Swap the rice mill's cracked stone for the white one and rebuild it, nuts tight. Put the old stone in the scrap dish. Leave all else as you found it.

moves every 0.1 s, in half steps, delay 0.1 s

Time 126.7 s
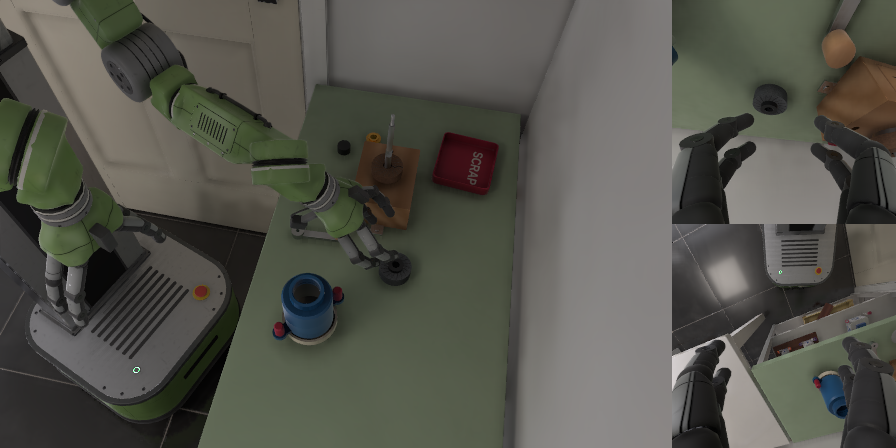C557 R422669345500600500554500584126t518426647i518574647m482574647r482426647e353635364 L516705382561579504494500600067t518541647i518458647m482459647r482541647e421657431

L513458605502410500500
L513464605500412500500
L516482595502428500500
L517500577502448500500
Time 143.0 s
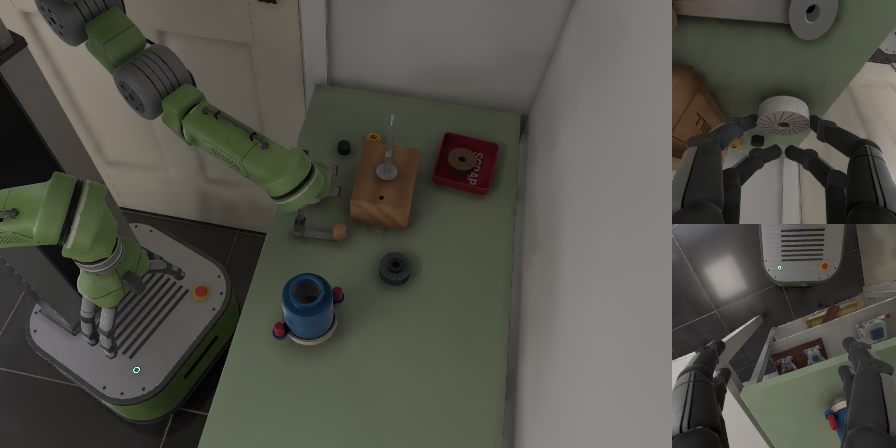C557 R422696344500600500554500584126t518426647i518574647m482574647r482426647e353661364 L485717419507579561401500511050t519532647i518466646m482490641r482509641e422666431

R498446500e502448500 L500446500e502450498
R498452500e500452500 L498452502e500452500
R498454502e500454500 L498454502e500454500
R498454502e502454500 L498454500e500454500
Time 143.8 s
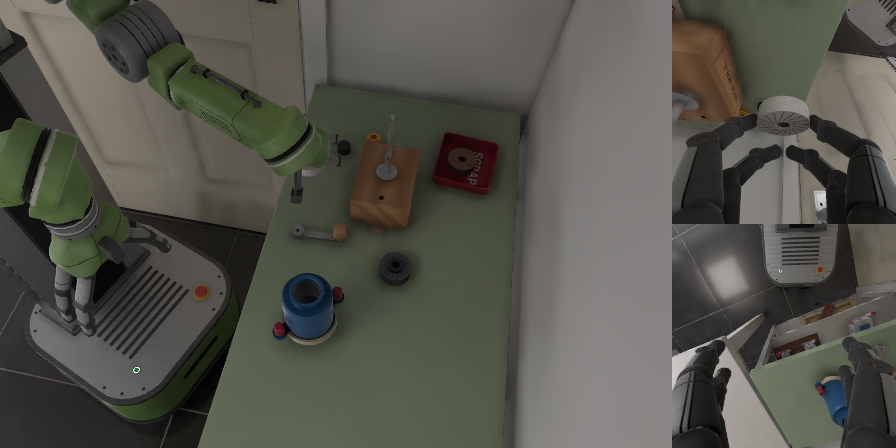C557 R422674344500600500554500584126t518426647i518574647m482574647r482426647e353640364 L485695419507579561401500511050t519532647i518466646m482490641r482510641e422645431

R498474500e500472500 L500472502e500468500
Le502486498
R500498502 L498496500
R500498502
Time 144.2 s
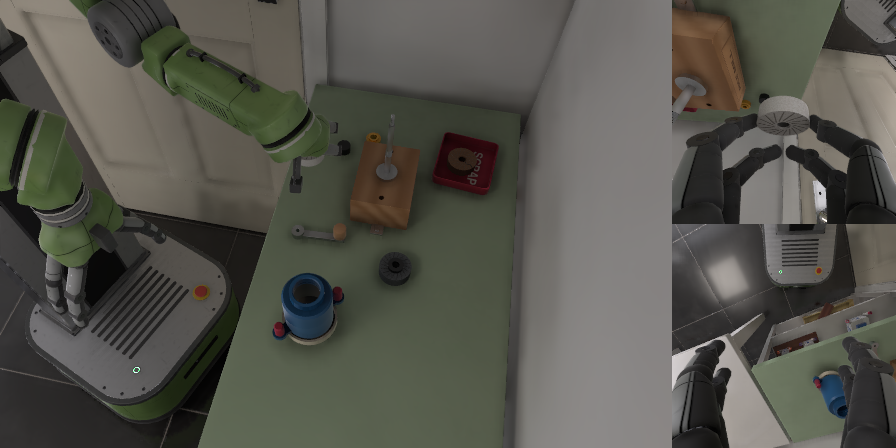C557 R422669344500600500554500584126t518426647i518574647m482574647r482426647e353634364 L486690419507579561401500511050t519532647i518466646m482490641r482510641e422639431

hold
hold
L498486502
L500472500
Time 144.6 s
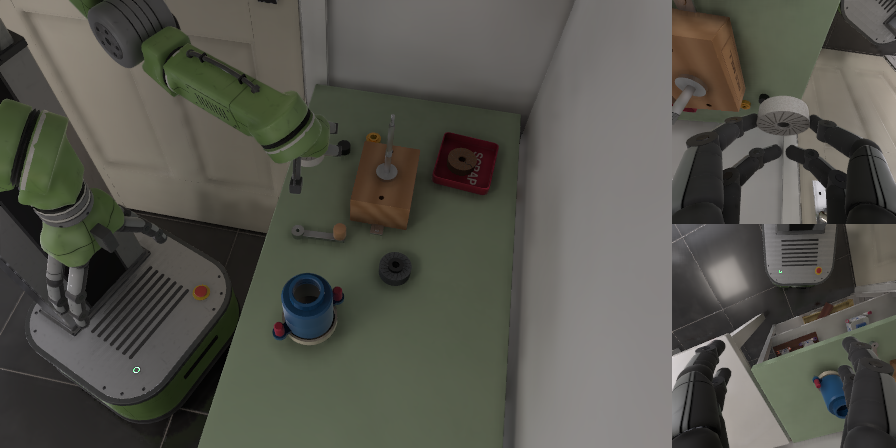C557 R422669344500600500554500584126t518426647i518574647m482574647r482426647e353634364 L485690419507579561401500511050t519532647i518466646m482490641r482510641e422639431

L508464500500504500500
L520460501500510500500
L540452502500518500500
L558446501500524500500
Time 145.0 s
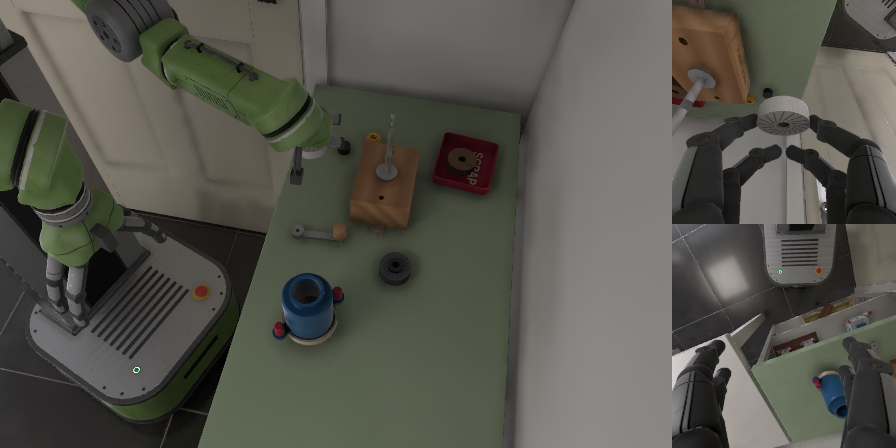C557 R422669344500600500554500584126t518426647i518574647m482574647r482426647e353634364 L488683419509579560401500515050t519532647i518466646m482490641r482510641e423636431

L568442499500528500500
L572440499500532500500
L572436499500534498500
L570438499500532498500
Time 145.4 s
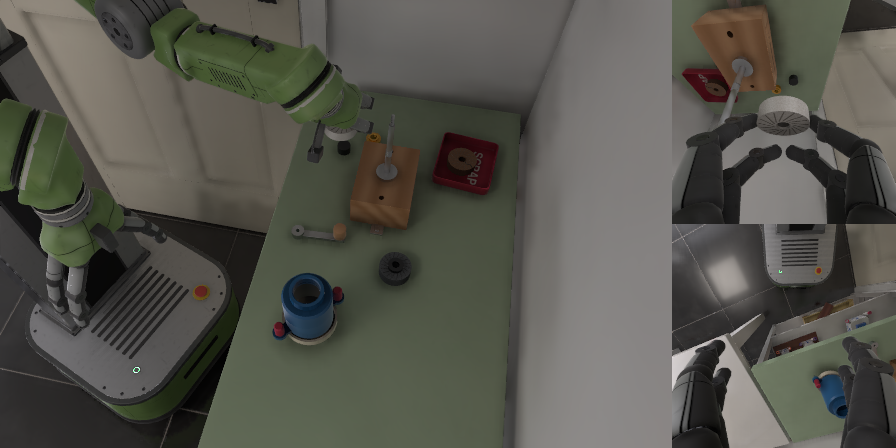C557 R423669344500600500554500584126t518426647i518574647m482574647r482426647e353634364 L502671419521579557406500534050t519532647i518466646m482490641r482510641e428632429

L568440499500530498500
L564446499500528500500e528476495
L548472500500522498500
L528502501500514498500
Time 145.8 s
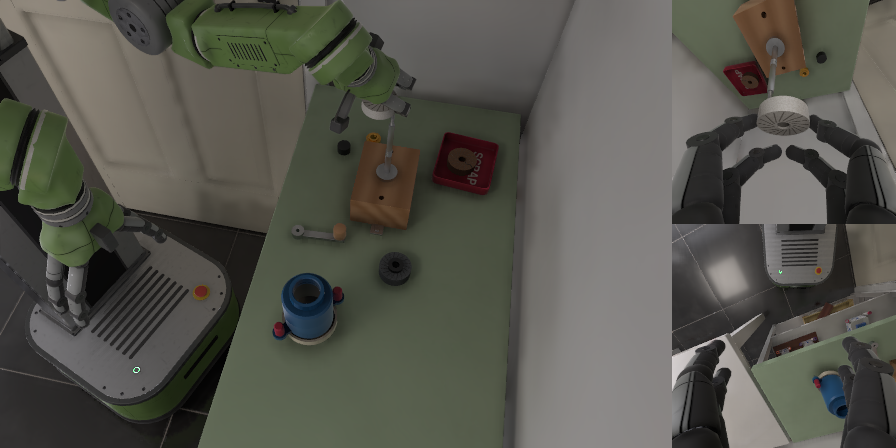C557 R422669345500600500554500584126t518426647i518574647m482574647r482426647e353634364 L518659419533579551416500554050t519532647i518466646m482490641r482510641e435628427

L510524500
L502526500
L496518500
L496504500498502500500
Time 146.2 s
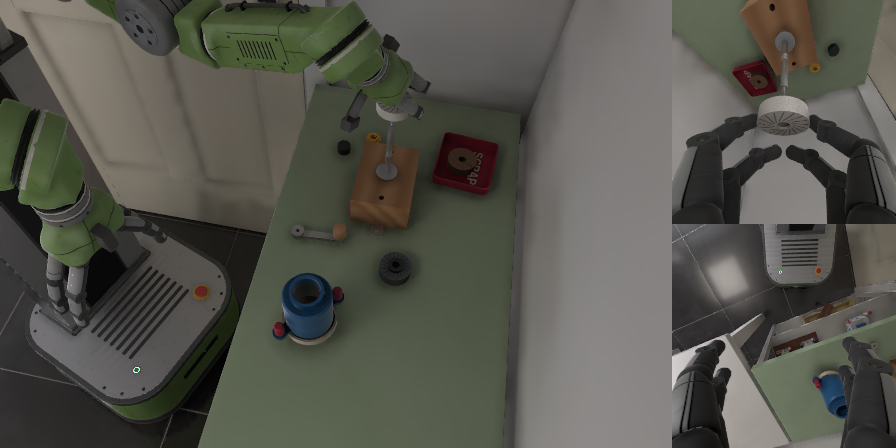C557 R423669345500600500554500584126t518426647i518574647m482574647r482426647e353634364 L522662419536579549420500559050t519532647i518466646m482490641r482510641e436630427

hold
L498498502
hold
hold
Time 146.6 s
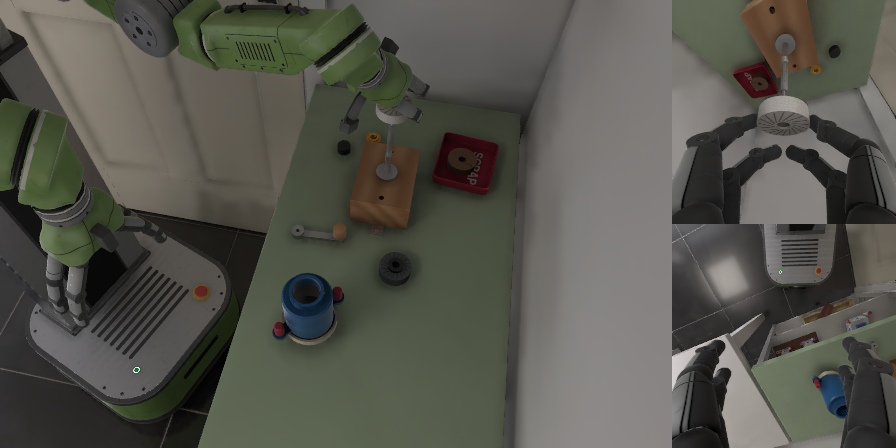C557 R422669345500600500554500584126t518426647i518574647m482574647r482426647e353634364 L522663418537579548420500560050t519532647i518466646m482490641r482510641e435631428

hold
L498506502
L498516502
L500524502
L500528502
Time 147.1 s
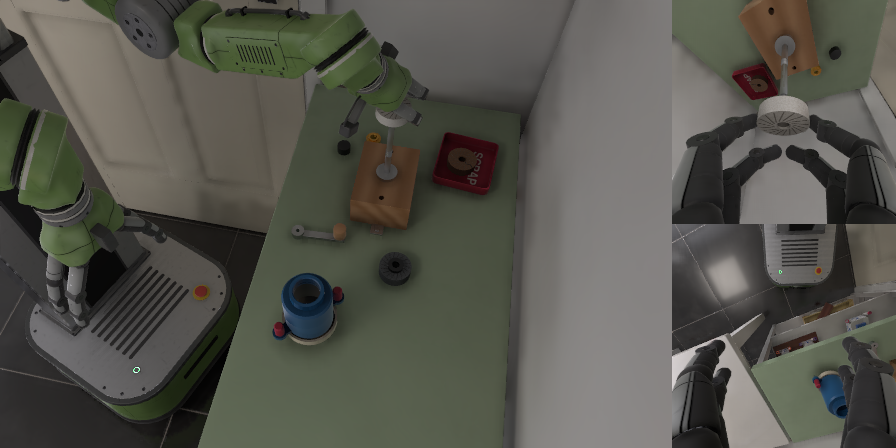C557 R422669345500600500554500584126t518426647i518574647m482574647r482426647e353634364 L522665419537579548420500560050t519532647i518466646m482490641r482510641e435632428

L498530502
L498532500
L498540500
L496546500
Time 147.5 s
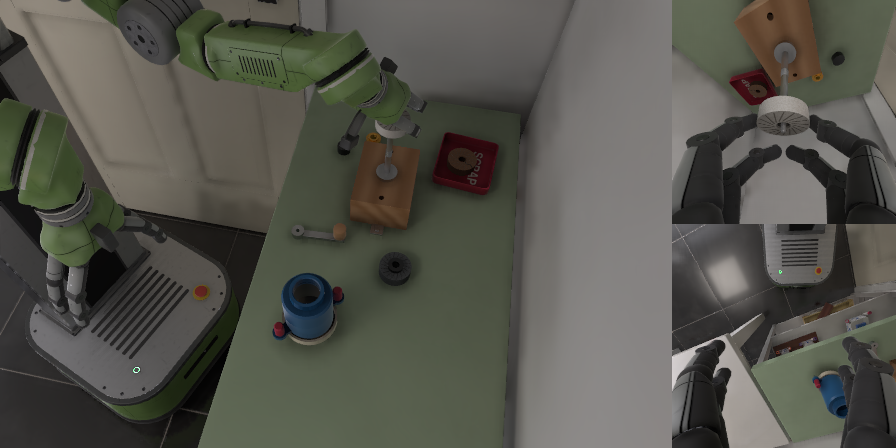C557 R423669345500600500554500584126t518426647i518574647m482574647r482426647e353634364 L523672419537579548420500560050t519532647i518466646m482490641r482510641e435635428

L496552500
L498556502
L498558502
L498558500
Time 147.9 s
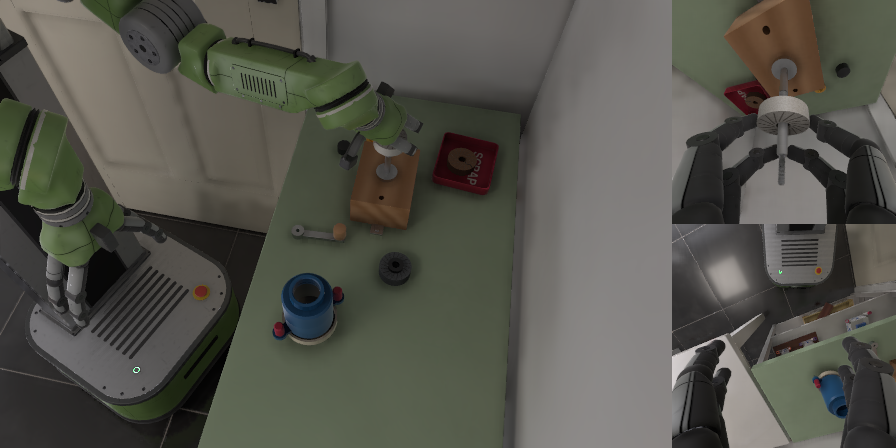C557 R422669345500600500554500584126t518426647i518574647m482574647r482426647e353634364 L522685419537579549420500560050t519532647i518466646m482490641r482510641e434639429

L498556500
L498554500
L498544500
L498536502
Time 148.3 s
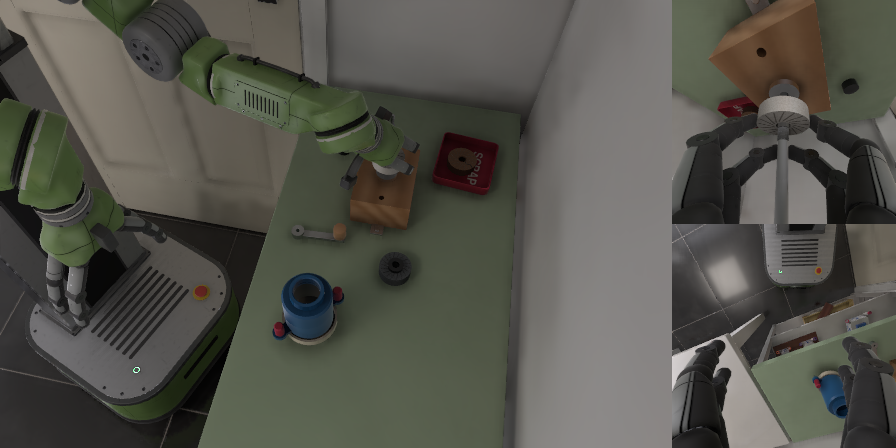C557 R423669345500600500554500584126t518426647i518574647m482574647r482426647e353634364 L522697419537579549420500560050t519532647i518466646m482490641r482510641e434643429

L498524502
L498516500e502498498
Le502496498
hold
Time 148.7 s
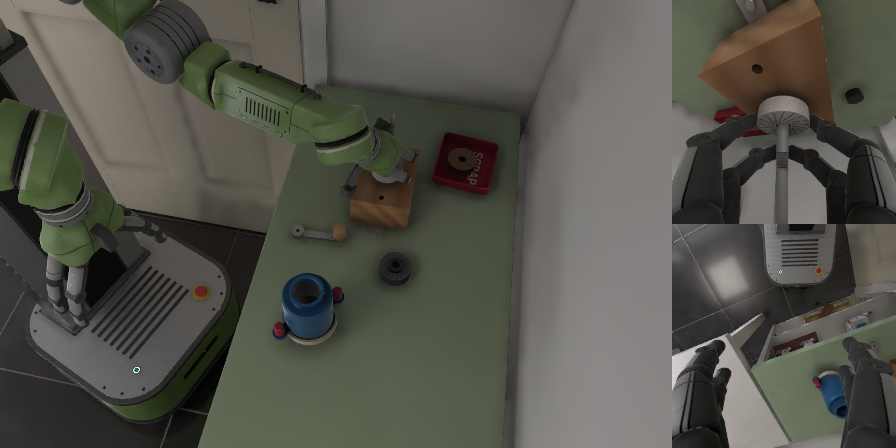C557 R422669345500600500554500584126t518426647i518574647m482574647r482426647e353634364 L523702419537579548420500560050t519532647i518466646m482490641r482510641e434645429

hold
L498500502t500491498i499514498
Lt500501500i500501500
Li500499500m500499500r500501500
Lt500501500i500499500m500498500r500502500
Lt500501500i500498500m500497500r500503500
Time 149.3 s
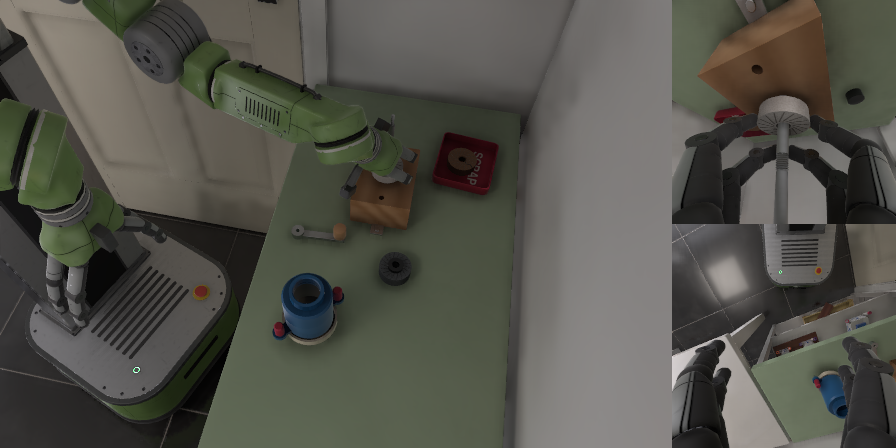C557 R422669345500600500554500584126t518426647i518574647m482574647r482426647e353634364 L522702419537580548420500560054t519534647i518464647m482490641r482511641e434644429

Lt500502500i500498500m500496501r500504501
Lt500508500i500492500m500483504r500517504
Lt500509500i500491500m500475505r500524505
Lt500506500i500494500m500477504r500522504
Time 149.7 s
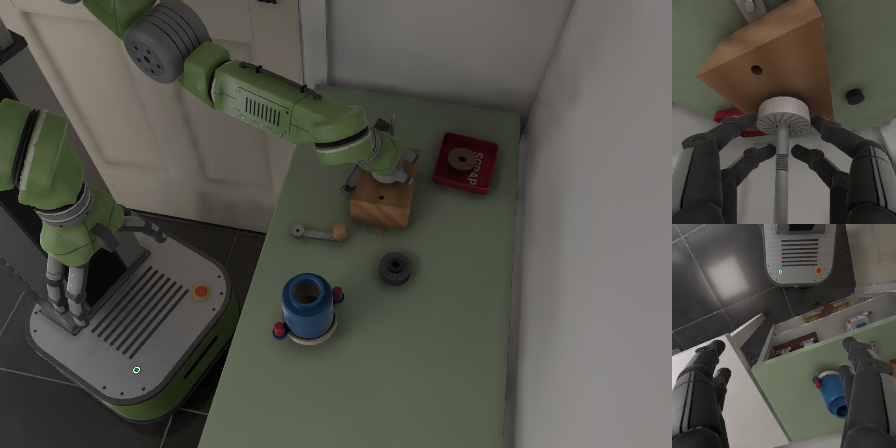C557 R423669345500600500554500584126t518426647i518574647m482574647r482426647e353634364 L522702419537580548420500560064t519539647i518459647m482479644r482521643e434644429

Lt500500499i500499500m500485502r500514502
L496496500t500498500i500503500r500508501
L492486494m500496500
L487472483
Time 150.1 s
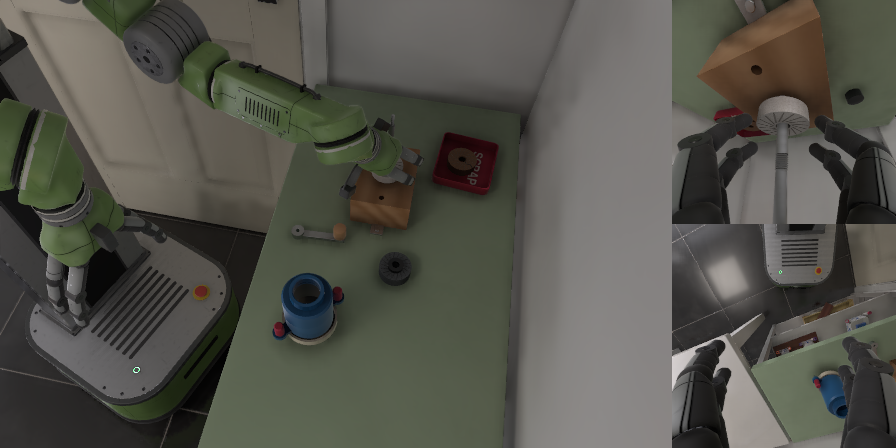C557 R423669345500600500554500584126t518426647i518574647m482574647r482426647e353634364 L522702419537580548420500560068t519541647i518457647m482461647r482539647e434644429

L477452469
L472442455500506500500
L479460439502524500500
L491488426502544500500
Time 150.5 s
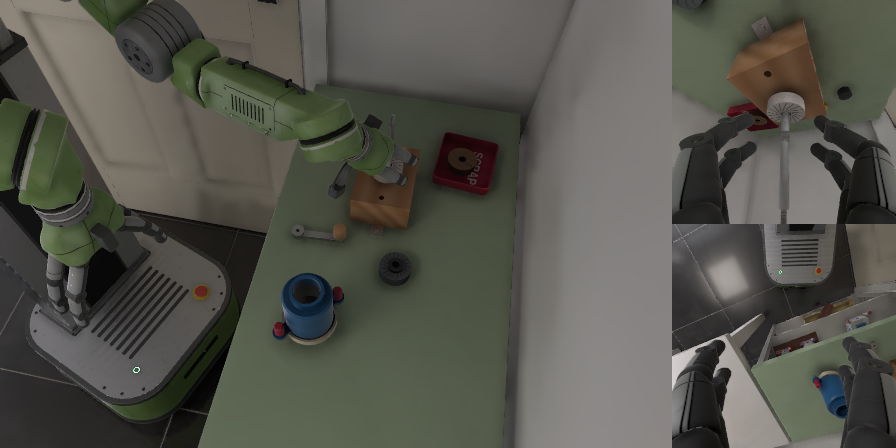C557 R422669345500600500554500584126t518426647i518574647m482574647r482426647e353634364 L518692410539579547423501564067t519541647i518458647m482459647r482541647e432643427

L506524414500566500500
L516548407500580500500
L518558407500586500500
L520556409498584498500e492516510
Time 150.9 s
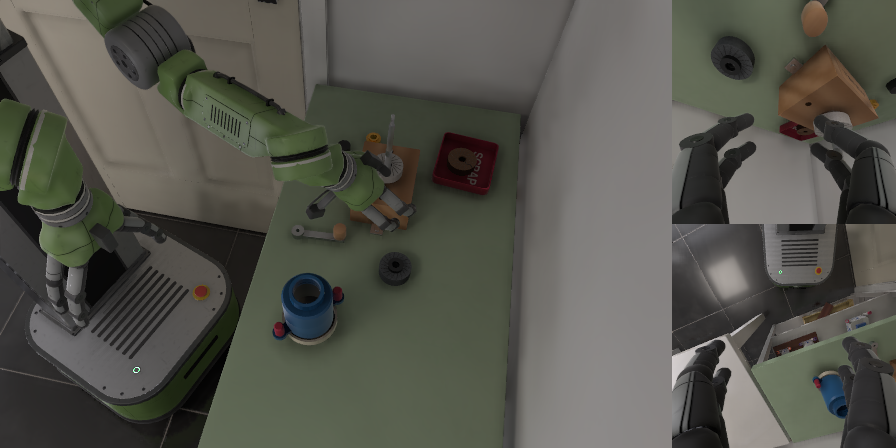C557 R422669344500600500554500584126t518426647i518574647m482574647r482426647e353634364 L520698391556579523463499593067t519541647i518458647m482459647r482541647e427646427

L516548423498570498500e500508504
L513540443498554498500e508504500
L516532467496532500500
L517526489
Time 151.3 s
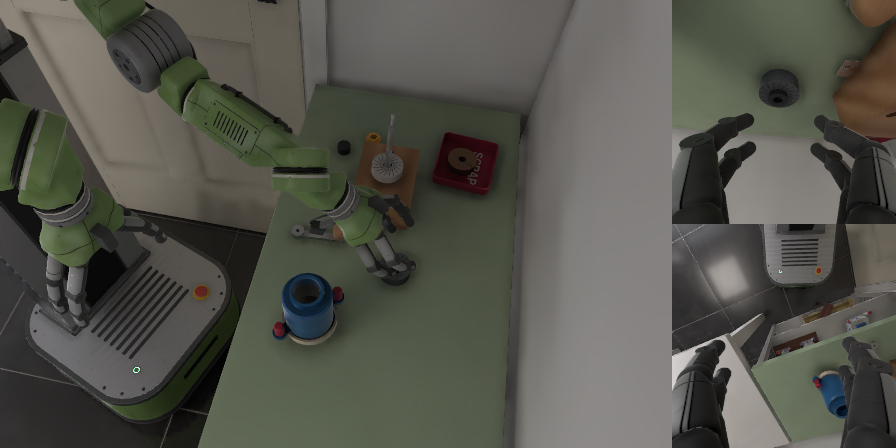C557 R422669344500600500554500584126t518426647i518574647m482574647r482426647e353634364 L524708375561579496508499600067t519541647i518458647m482459647r482541647e427648427

L510512498498504500500
hold
hold
hold
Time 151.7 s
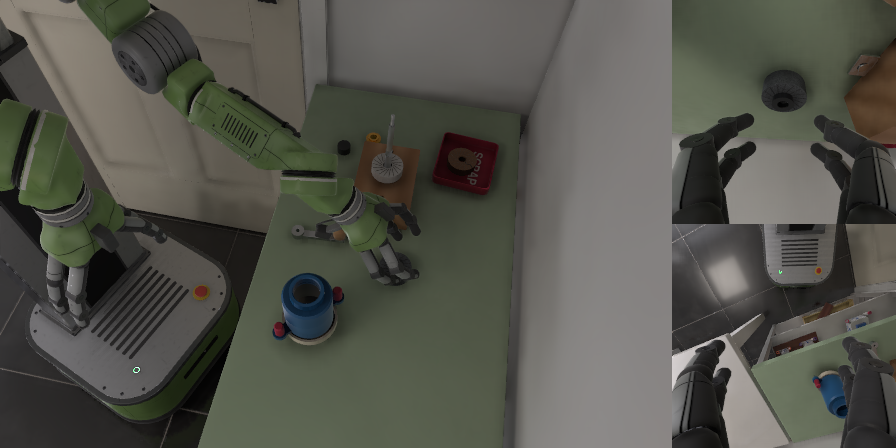C557 R423669344500600500554500584126t518426647i518574647m482574647r482426647e353634364 L526711374561579493511500599067t519541647i518458647m482459647r482541647e429648426

hold
L500500500
hold
hold
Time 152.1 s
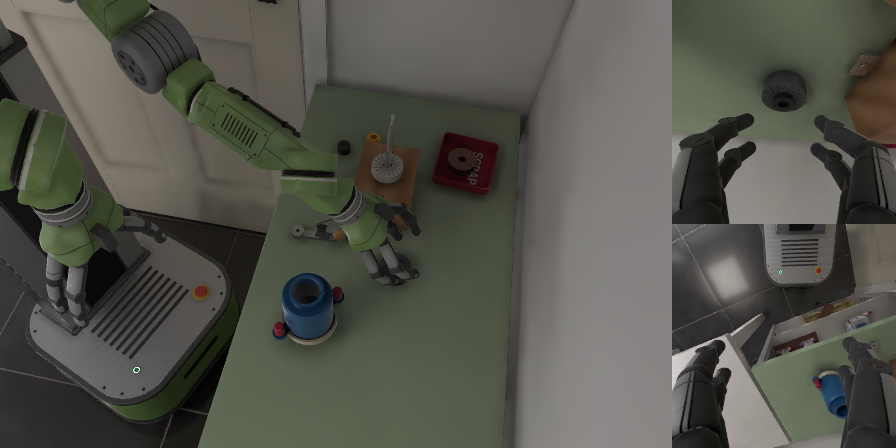C557 R422669344500600500554500584126t518426647i518574647m482574647r482426647e353634364 L526711374561579493511500599067t519541647i518458647m482459647r482541647e429648426

L498498502
hold
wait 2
L498508500
L498520500
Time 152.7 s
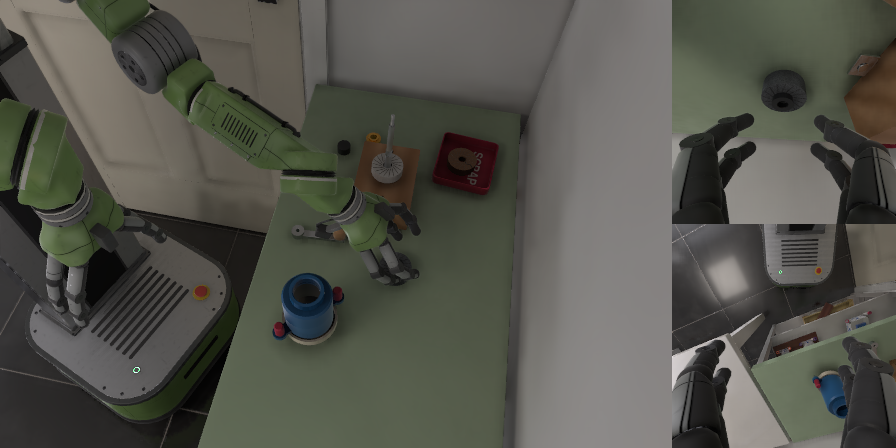C557 R422669344500600500554500584126t518426647i518574647m482574647r482426647e353634364 L526711374561579493511500599067t519541647i518458647m482459647r482541647e429648426

L498530502
L500534502
L498534502
L498524500500500500500t500497500i500503500m500503500r500497500
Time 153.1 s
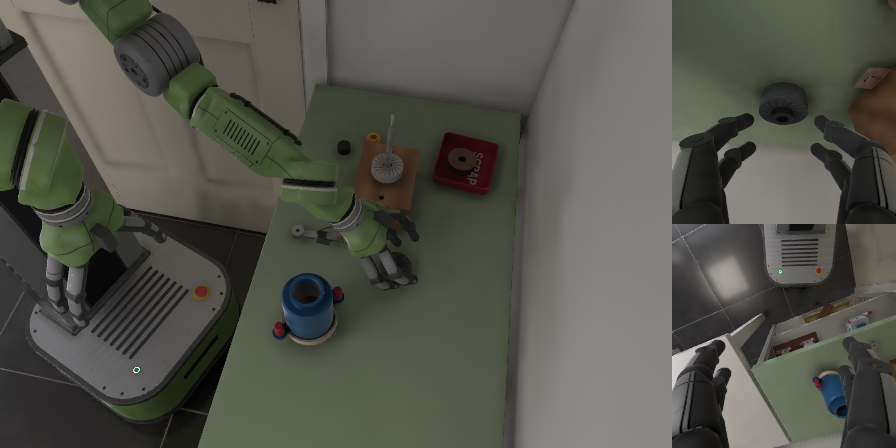C557 R422669344500600500554500584126t518426647i518574647m482574647r482426647e353634364 L526717374561579493511500599067t519541647i518458647m482459647r482541647e430649426

L498514502t500492500i500508500m500508500r500492500
Lt500488500i500512500m500512500r500488500
Lt500488500i500512500m500512500r500488500
Lt500499500i500501500m500504500r500497500
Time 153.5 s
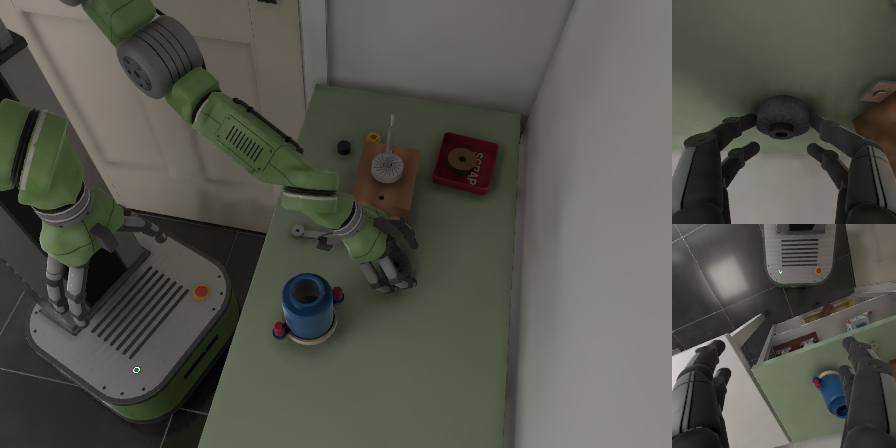C557 R422669344500600500554500584126t518426647i518574647m482574647r482426647e353634364 L526721374561579493511500599053t519534647i518465647m482465647r482534647e431649425

Lt500494498i500510497m500505498r500495498
L498498500t500488496i500519495m500512496r500488496
Lt500484495i500524493m500517494r500482494
Li500523494m500513496r500486496
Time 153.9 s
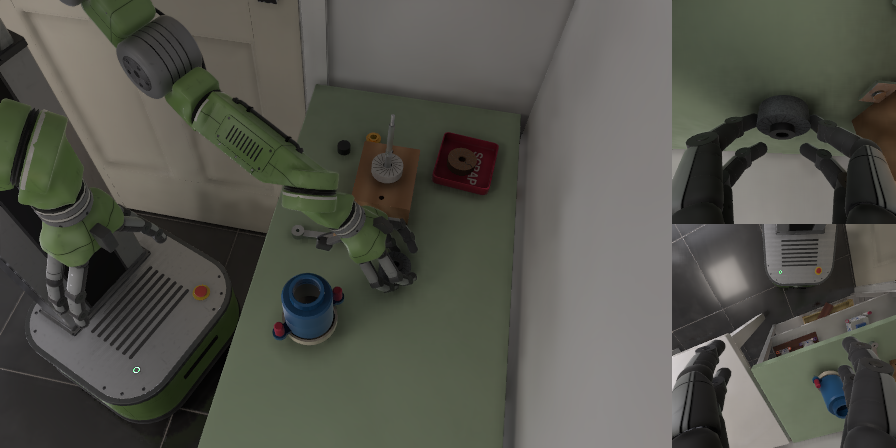C557 R422669344500600500554500584126t518426647i518574647m482574647r482426647e353634364 L526721374561579493511500599051t519533647i518466646m482475645r482525645e431649425

Lt500481496i500526494m500510498r500490498
Lm500505500
L498496502r500498500
L498482502
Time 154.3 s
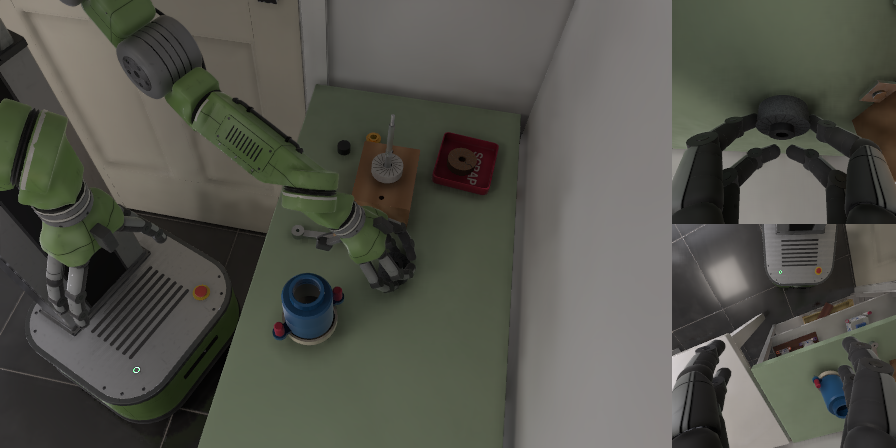C557 R422669344500600500554500584126t518426647i518574647m482574647r482426647e353634364 L526721374561579493511500599050t519531647i518466647m482489641r482510641e431649425

L498464500
L500440500
L498422502500498500500
L498408506500496500500
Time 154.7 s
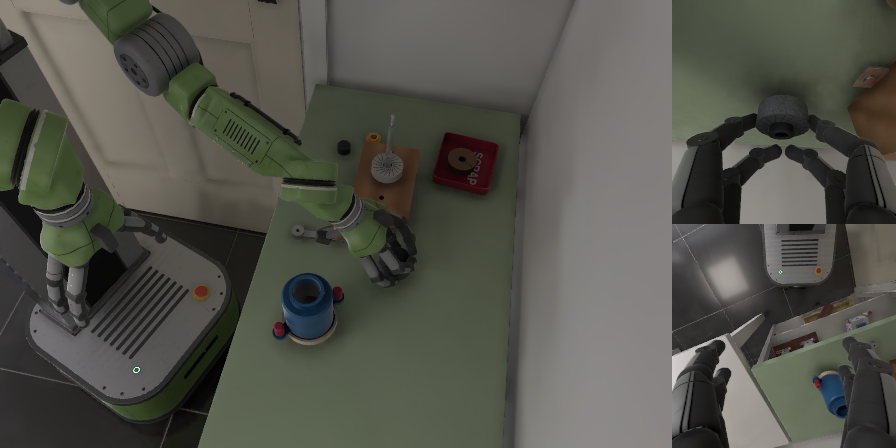C557 R423669344500600500554500584126t518426647i518574647m482574647r482426647e353634364 L526714374561579493511500599050t519531647i518466647m482490641r482509641e429648426

L497404512500492500500
L499404526502482500500
L498406540502472500500
L498410552500462500500
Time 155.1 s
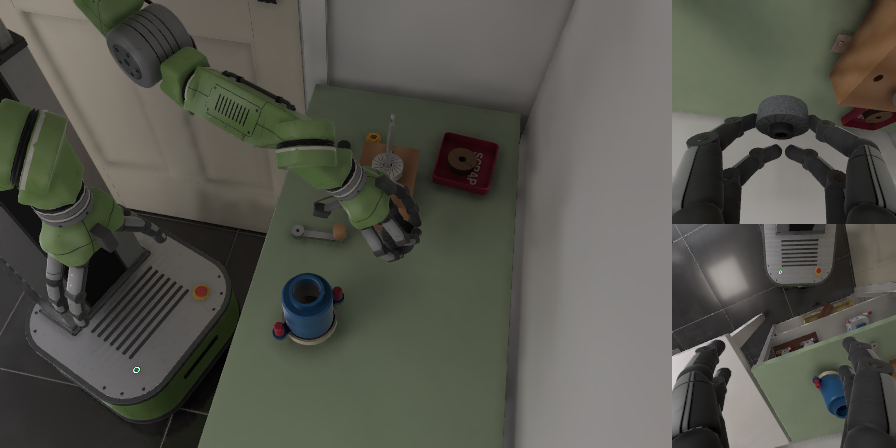C557 R422669344500600500554500584126t518426647i518574647m482574647r482426647e353634364 L526694377561579497505500600050t519531647i518466647m482490641r482509641e427645428

L495416562500456500500
L495424574502448500500
L494430582502442500500
L494432584500440500500
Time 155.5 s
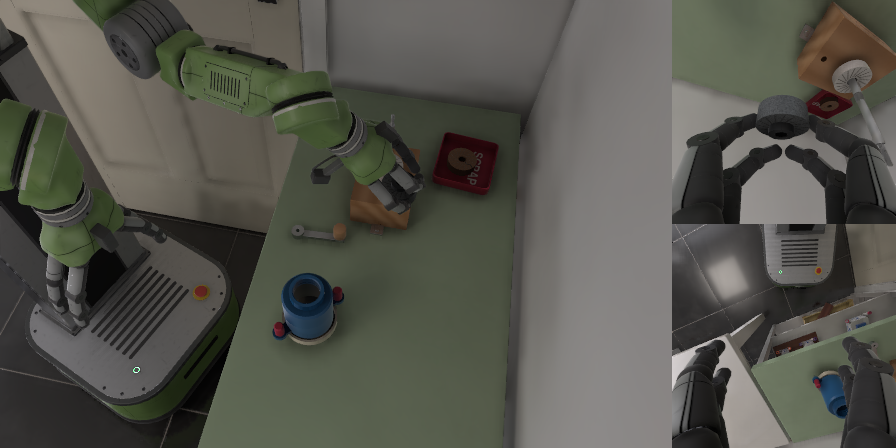C557 R422669344500600500554500584126t518426647i518574647m482574647r482426647e353634364 L525676390559579516474500597050t519531647i518466647m482490641r482509641e428641428

L494434584500440500500
L494436584502440502500
L494440580502444502500
L495464562502456500500
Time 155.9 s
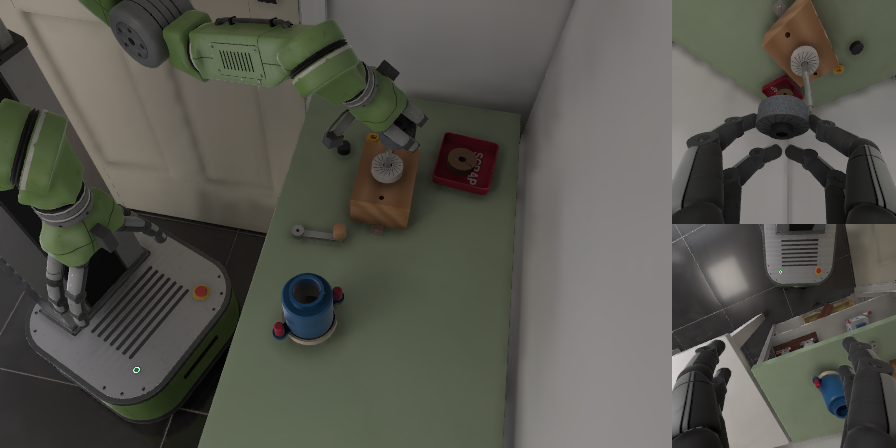C557 R422669344500600500554500584126t518426647i518574647m482574647r482426647e353634364 L523662409547579539436500577050t519531647i518466647m482490641r482509641e433634427

Re502502500 L496492542502468500500e516476501
L497516524502482500500e506492502
L498526510e500508502
L496522502e498510500
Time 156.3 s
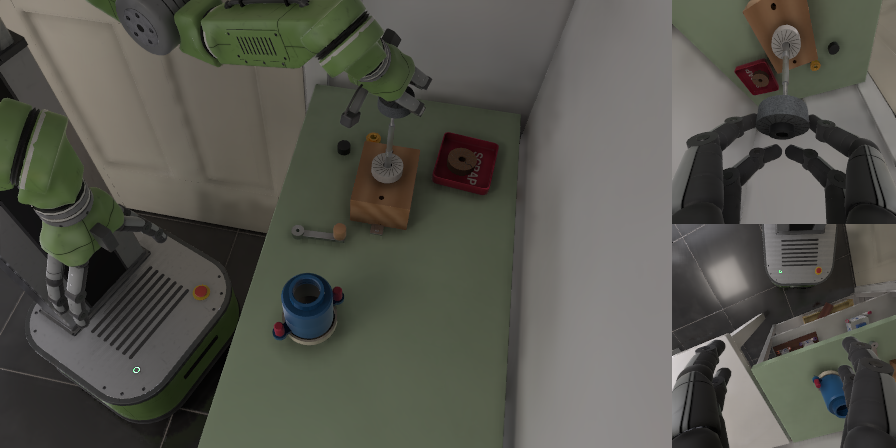C557 R423669344500600500554500584126t518426647i518574647m482574647r482426647e353634364 L523659418536579549420500560050t519531647i518466647m482490641r482509641e436629427

hold
L498498500
hold
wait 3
L498506502
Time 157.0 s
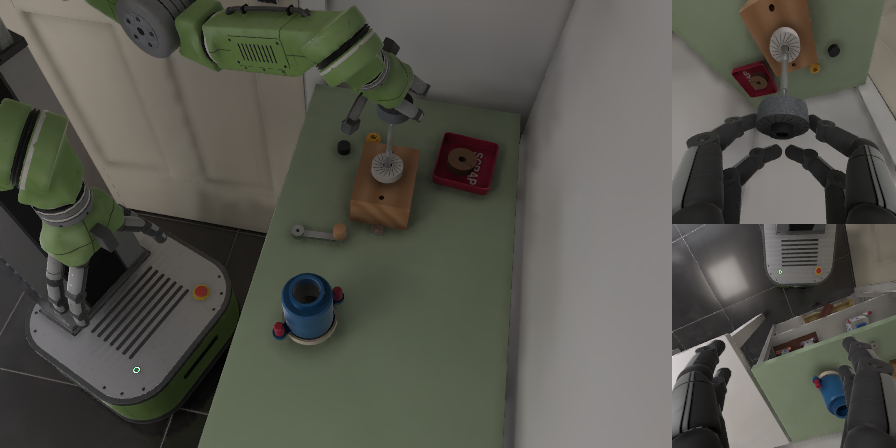C557 R423669345500600500554500584126t518426647i518574647m482574647r482426647e353634364 L522662419536579549420500559050t519531647i518466647m482490641r482509641e436631427

L498514502
L496524502
L498528502
L498530502
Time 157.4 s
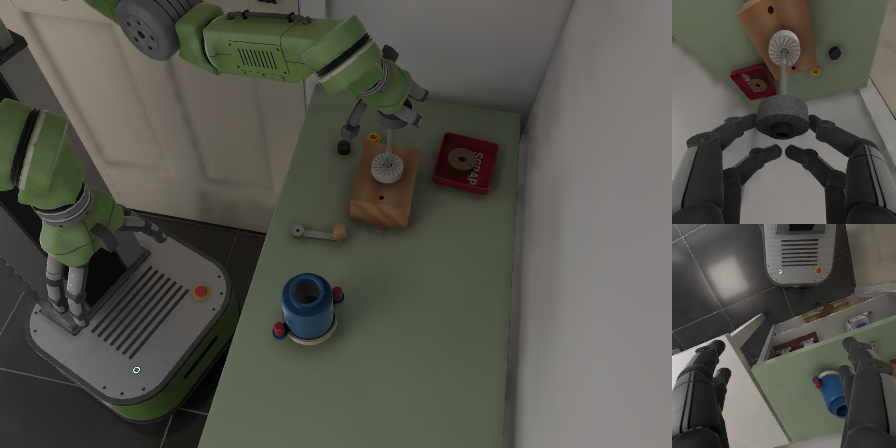C557 R422669345500600500554500584126t518426647i518574647m482574647r482426647e353634364 L522667419536579550419500559050t519531647i518466647m482490641r482509641e436632428

L498530500
L498530500
L498530500
L498532500
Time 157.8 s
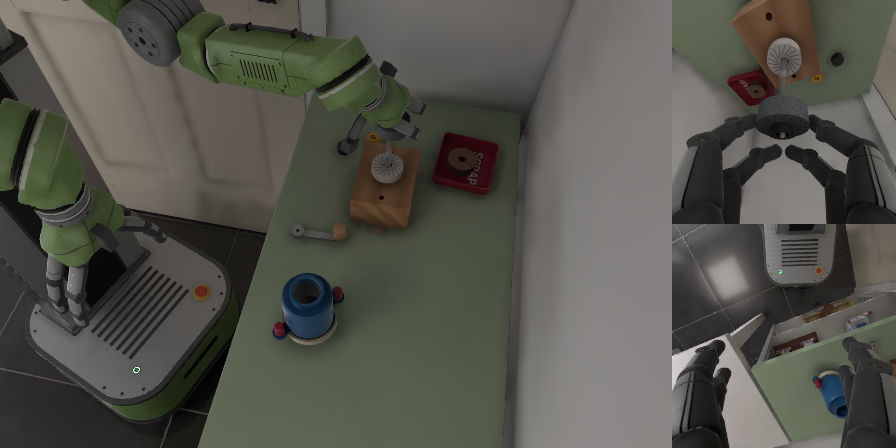C557 R423669345500600500554500584126t518426647i518574647m482574647r482426647e353634364 L523673419536579550419500559050t519531647i518466647m482490641r482509641e435635428

L498538502
L498546502
L498552500
L498556500
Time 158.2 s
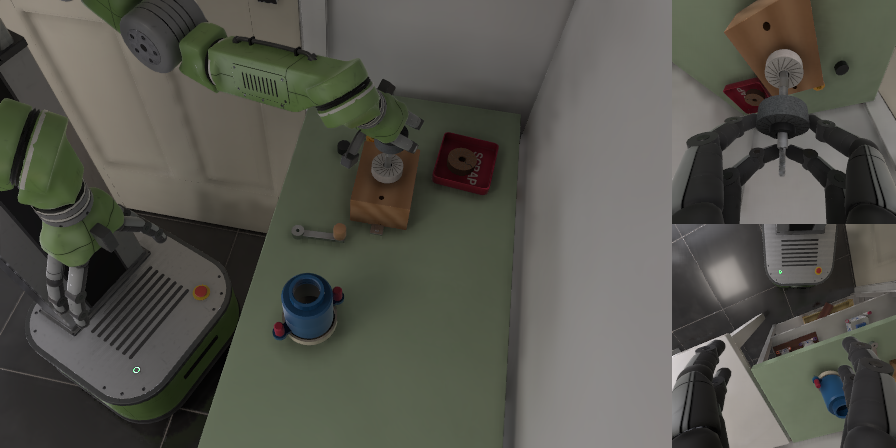C557 R422669345500600500554500584126t518426647i518574647m482574647r482426647e353634364 L523683419536579550419499559050t519531647i518466647m482490641r482509641e434639428

L498556500
L498546502
L498534502
L498524500
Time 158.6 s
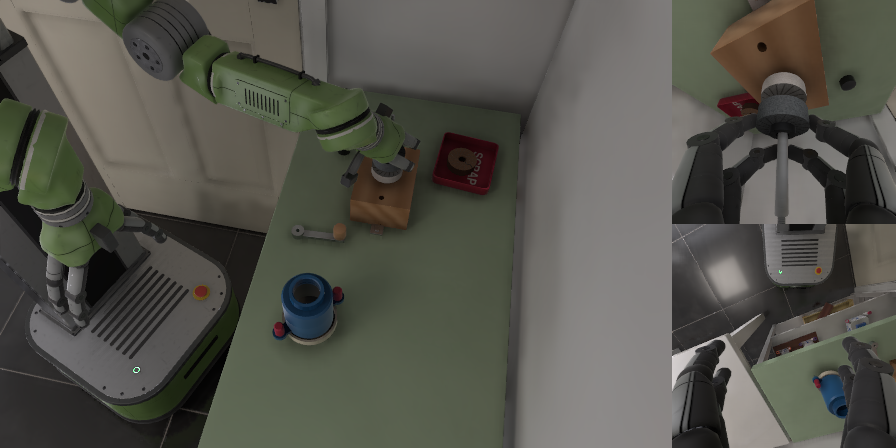C557 R422669344500600500554500584126t518426647i518574647m482574647r482426647e353634364 L522694419536579550419499559050t519531647i518466647m482490641r482509641e434642428

L498516500
L498508502
hold
hold
